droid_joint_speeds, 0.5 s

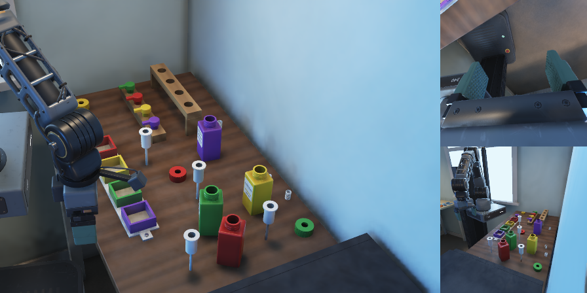R joints 50 14 113 0 53 -49, 314 -310 958, 0 0 -100, -2 -100 0, 91. Torso joints 458. Base. Camera 364 -1093 1728, 19 76 -62, 98 -21 5

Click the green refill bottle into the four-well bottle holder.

[-0.52, 0.31, -0.34, 0.00, 0.04, 0.64, 0.36, 0.000, 0.000, 0.000, 0.000]
